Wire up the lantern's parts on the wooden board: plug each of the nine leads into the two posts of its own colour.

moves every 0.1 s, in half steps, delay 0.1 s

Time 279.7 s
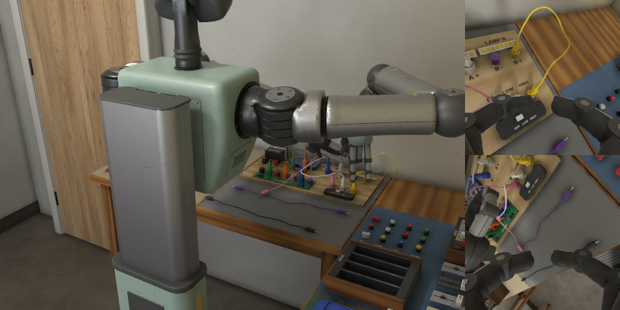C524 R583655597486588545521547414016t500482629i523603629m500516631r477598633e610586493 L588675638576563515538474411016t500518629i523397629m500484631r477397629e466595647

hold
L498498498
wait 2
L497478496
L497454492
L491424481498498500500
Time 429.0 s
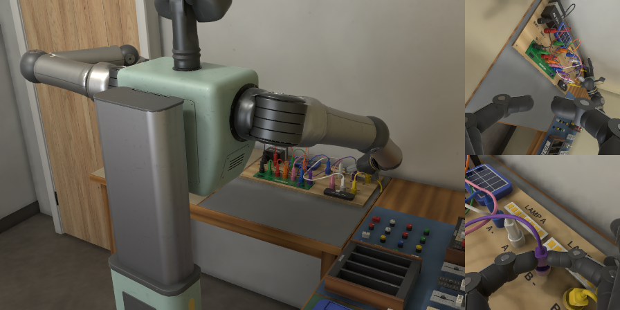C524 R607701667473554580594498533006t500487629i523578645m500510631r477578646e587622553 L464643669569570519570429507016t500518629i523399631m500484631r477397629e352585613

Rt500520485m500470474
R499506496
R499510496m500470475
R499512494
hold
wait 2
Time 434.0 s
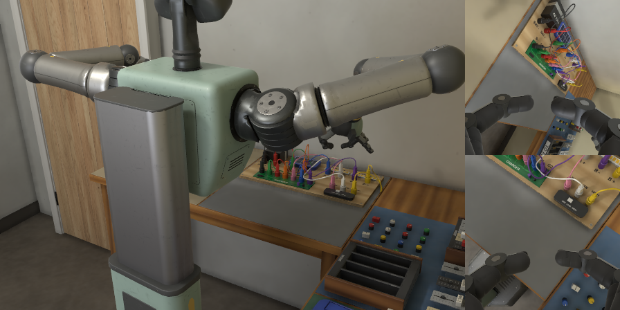C524 R575652602486588545598507517024t500478629i523601631m500520630r477602629e606566501 L465643669569570519570429507016t500518629i523399631m500484631r477397629e352585613

hold
hold
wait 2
R498500498
hold
hold
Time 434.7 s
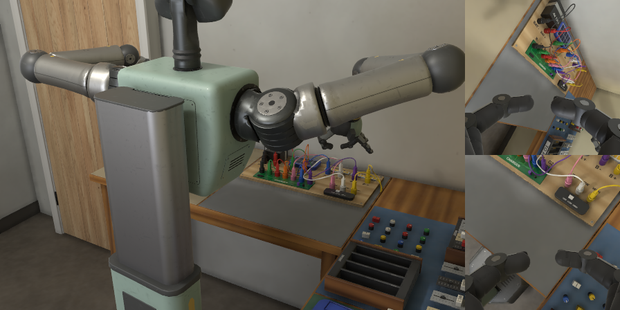C524 R575652602485588545598508517024t500478629i523601631m500520630r477602629e606565501 L465643669569570519570429507016t500518629i523399631m500484631r477397629e352585613

hold
hold
hold
hold
hold
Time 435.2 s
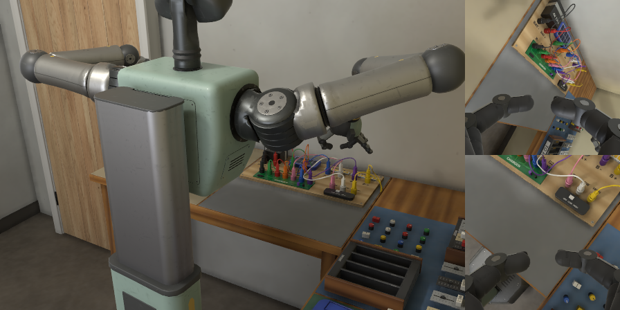C524 R575652602485588545598508517024t500478629i523601631m500520630r477602629e606565501 L465643669569570519570429507016t500518629i523399631m500484631r477397629e352585613

hold
hold
hold
hold
hold
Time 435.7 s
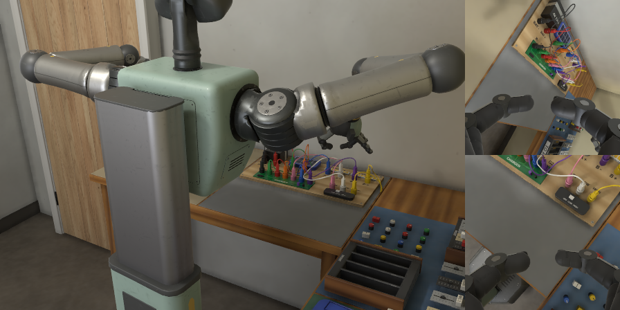C524 R575652602485588545598508517024t500478629i523601631m500520630r477602629e606565501 L465643669569570519570429507016t500518629i523399631m500484631r477397629e352585613

done
